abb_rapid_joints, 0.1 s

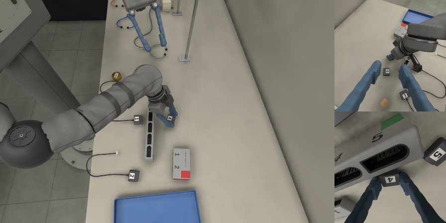R joints 76 15 -97 81 -147 84 -130, 637 -22 820, 38 0 -93, 1 100 0, 39. L joints 53 47 -41 128 -143 92 -14, 528 110 1065, 51 -51 -70, -76 -64 -9, 38. Camera 679 -343 1499, -9 45 -89, 96 27 4
T_ROB_R: MoveAbsJ [76.3,15.4,-96.7,80.7,-147.3,83.5,-130.1], vmax, fine, tool0;
T_ROB_R: g_MoveTo 38.8;
T_ROB_L: MoveAbsJ [53.3,47.1,-41.3,128.4,-142.9,92.2,-14.0], vmax, fine, tool0;
T_ROB_L: g_MoveTo 38.3;

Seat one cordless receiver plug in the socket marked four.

T_ROB_R: MoveAbsJ [76.9,15.5,-96.6,81.2,-147.0,84.0,-130.2], vmax, fine, tool0;
T_ROB_R: g_MoveTo 28.9;
T_ROB_L: MoveAbsJ [53.2,47.0,-41.1,128.4,-143.0,92.3,-13.3], vmax, fine, tool0;
